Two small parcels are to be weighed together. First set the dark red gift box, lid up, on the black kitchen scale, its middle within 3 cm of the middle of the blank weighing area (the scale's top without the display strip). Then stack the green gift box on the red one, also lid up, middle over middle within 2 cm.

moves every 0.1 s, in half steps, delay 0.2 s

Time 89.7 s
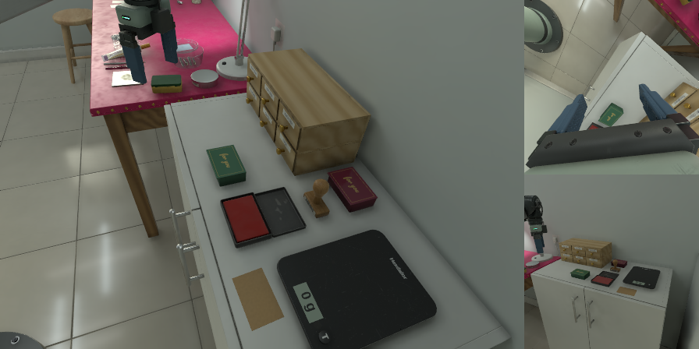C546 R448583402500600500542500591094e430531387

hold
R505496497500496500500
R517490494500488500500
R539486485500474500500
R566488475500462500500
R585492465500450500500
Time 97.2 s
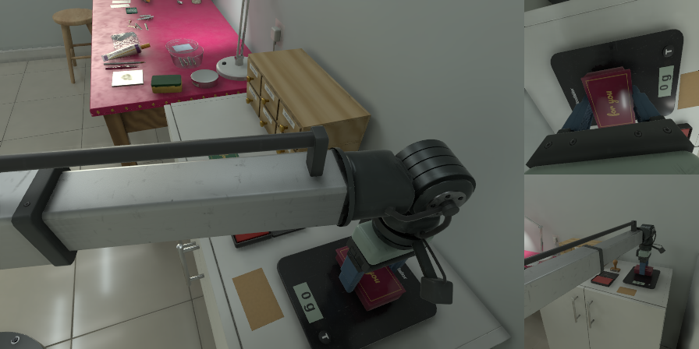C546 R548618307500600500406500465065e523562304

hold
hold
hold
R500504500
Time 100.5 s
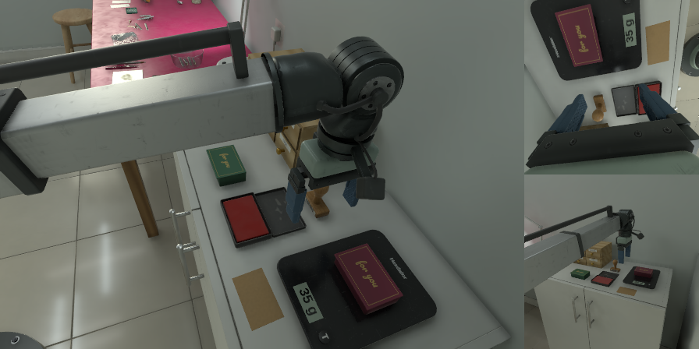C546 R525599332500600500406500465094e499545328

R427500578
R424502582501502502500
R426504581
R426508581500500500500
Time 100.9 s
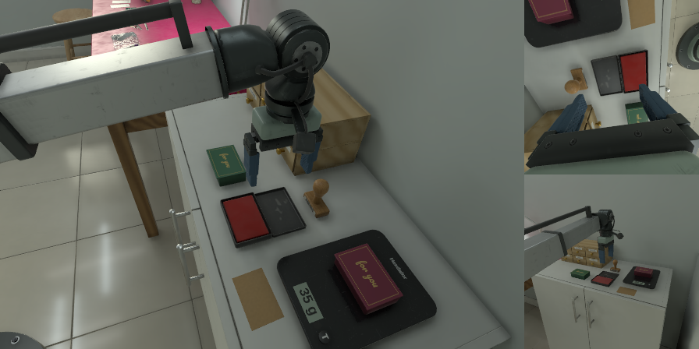C546 R509599350500600500406500465094e483546344

R429522577
R434538570
R447552555
R467556534
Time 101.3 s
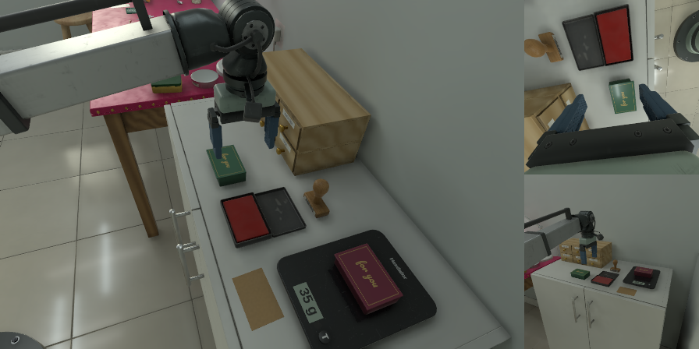C546 R493603367500600500406500466094e468550359

R482550522
R493538508
R499524503
R500514500
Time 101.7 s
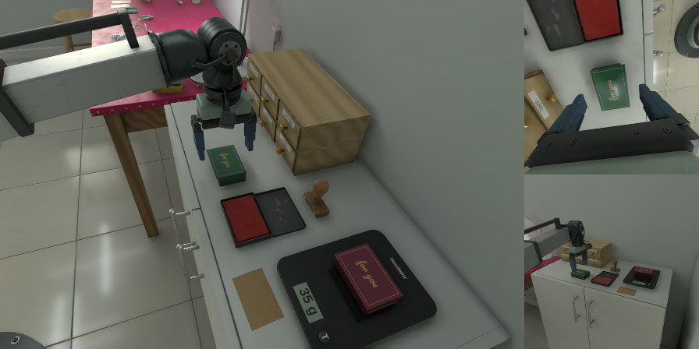C546 R486614374500600500406500466094e464560363

R500506500
hold
hold
R500500500
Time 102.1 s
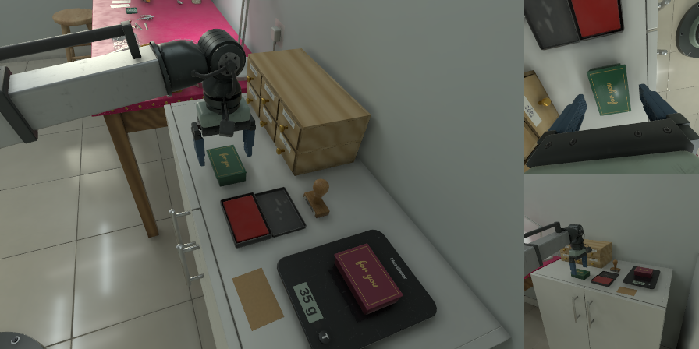C546 R486617374500600500406500466094e464561363

R500512500
R500524500
R500530500
R501532502500500500465
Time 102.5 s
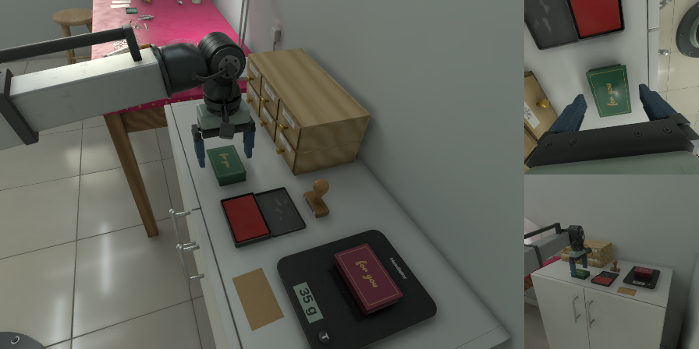C546 R486620374500600500406500466094e464564363

R501526502
R500512500
R500504500
hold
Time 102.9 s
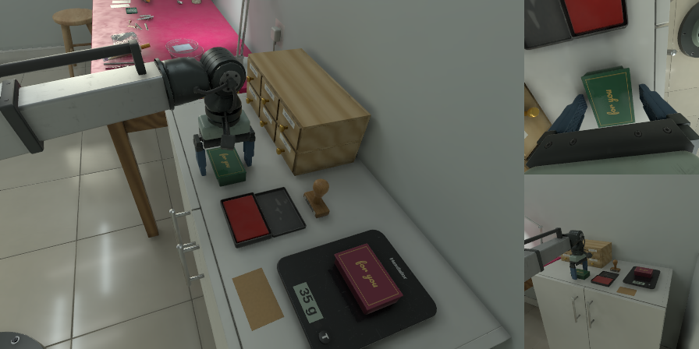C546 R486625375500600500406500466091e464568363

R500500500
hold
hold
hold
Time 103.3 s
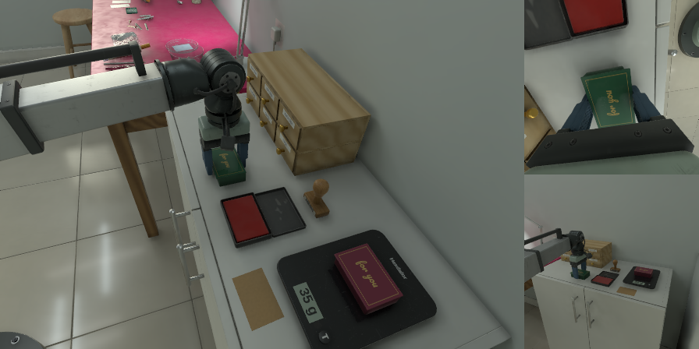C546 R486625375500600500406500466065e464568363

R500500500500500500493
R500500500500500500504
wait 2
R500486500
R502468499
R507442492
R514422484
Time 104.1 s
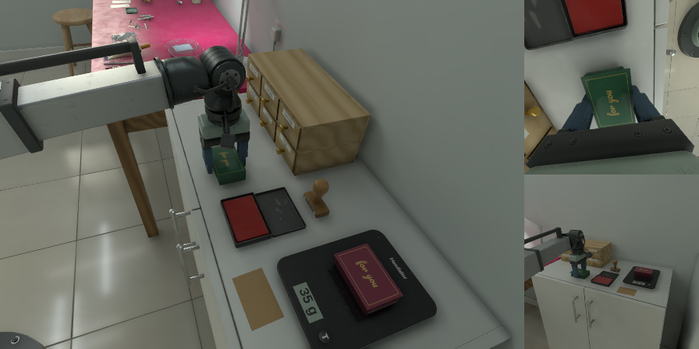C546 R486622375500600500406500466065e464565363

R529416468
R543420452
R557442439
R568462429
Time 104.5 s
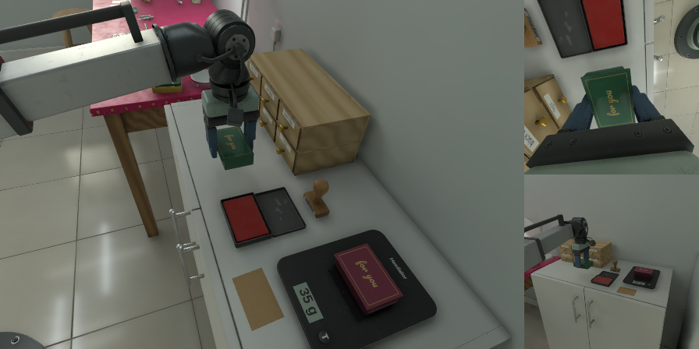C546 R492604368500600500406500466065e470550357

R575480421
R576494418
R574500419
R576500418
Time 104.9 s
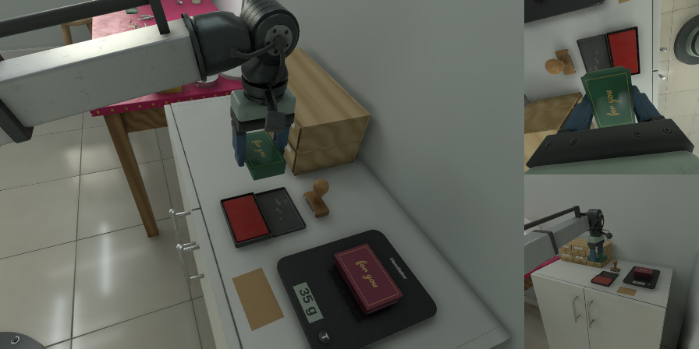C546 R508599351500600500406500466065e485545343

R575500421
R576500418
R574500419
R577502416
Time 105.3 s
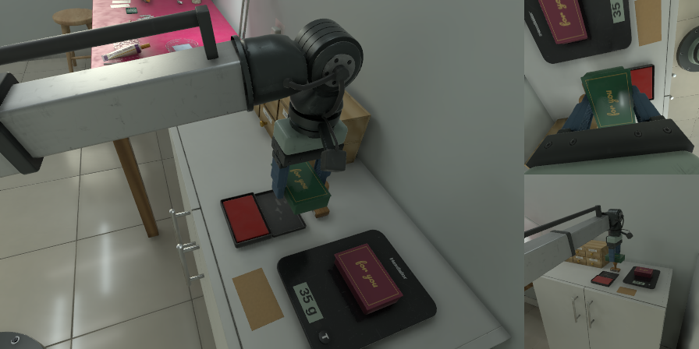C546 R524599333500600500406500466065e500545327

R573510422
R572518425
R561528437
R548538448
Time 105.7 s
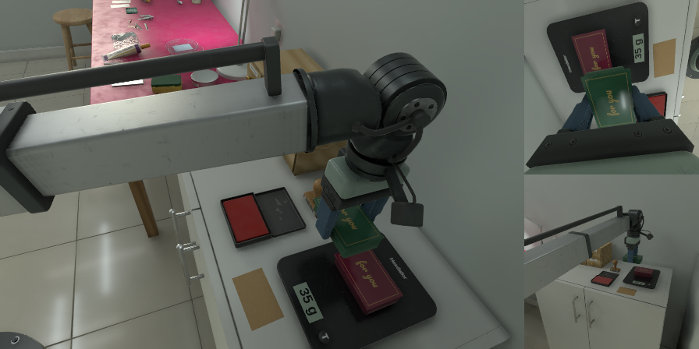C546 R540601315500600500406500466065e516547311

R527540469
R514536484
R505526493
R502514499
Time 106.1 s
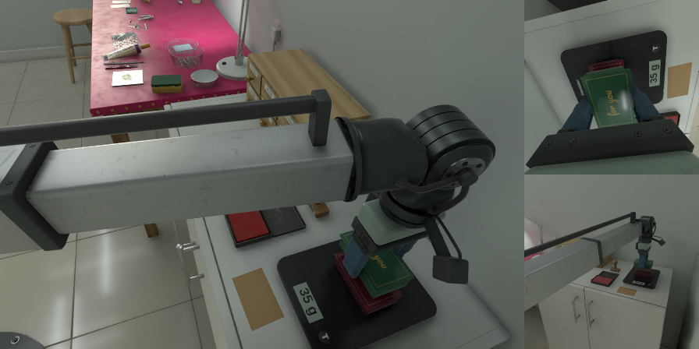C546 R548609307500600500406500466065e523554304

R500506500
hold
hold
hold
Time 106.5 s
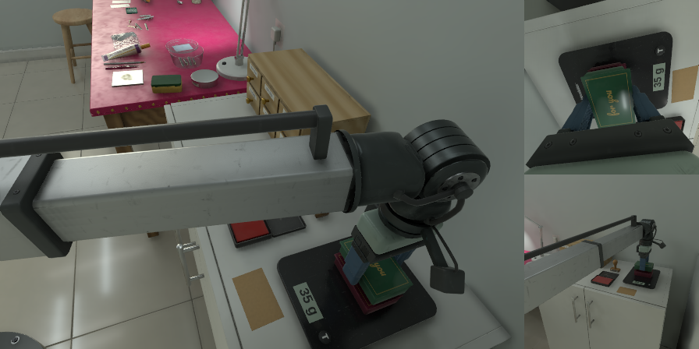C546 R548611307500600500406500466065e523556304

R500502500
R500506500
R500510500
R498512501
R500512500
R500510500
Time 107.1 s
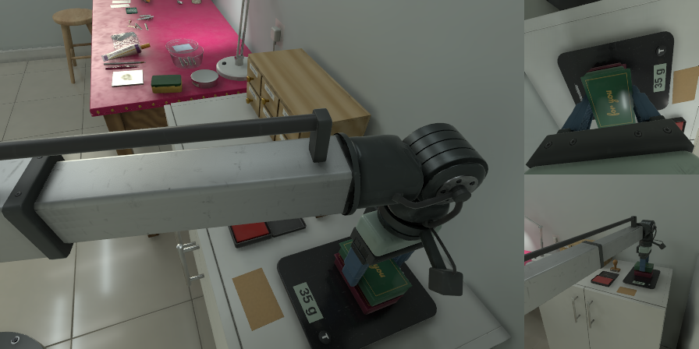C546 R548613307500600500406500466065e523558304

R500500500
hold
hold
hold
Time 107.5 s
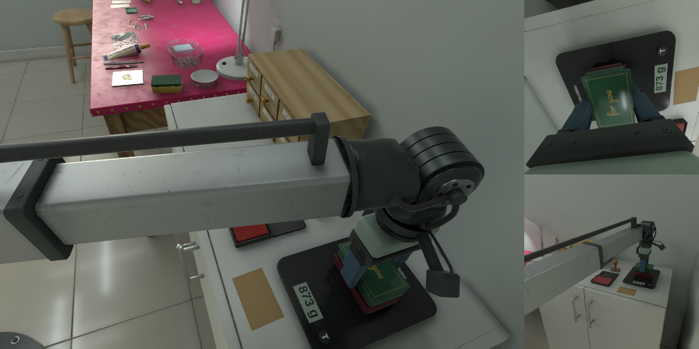C546 R548613307500600500406500466065e523558304

hold
hold
R500500500500498500516
hold
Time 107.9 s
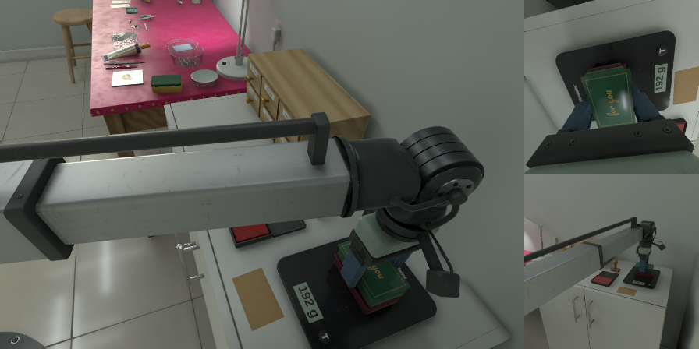C546 R548613307500600500406500466065e523558304

R500500500500500500500
hold
hold
hold
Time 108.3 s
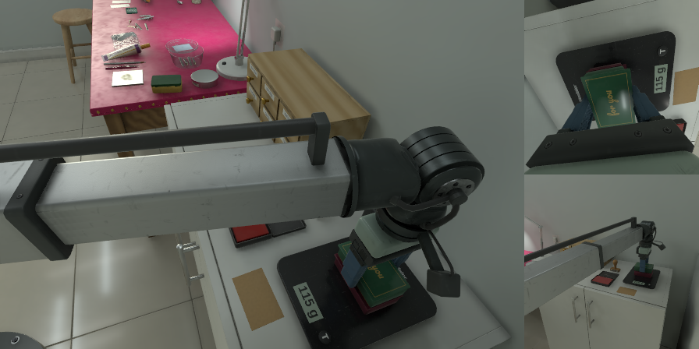C546 R548613307500600500406500465068e523558304

hold
hold
R500494500500500500513
R500480500
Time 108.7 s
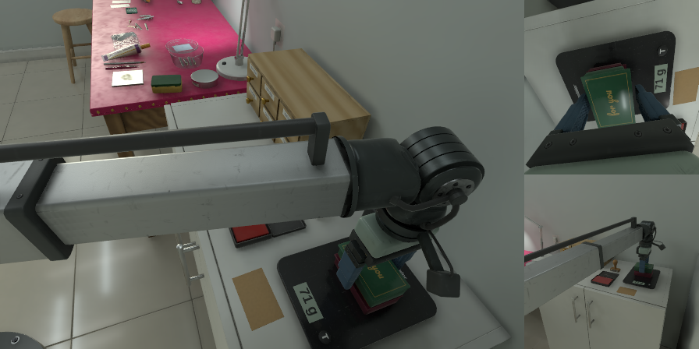C546 R548613307500600500406500465081e523558304

R500458500
R497432499
R486414498
R465406497
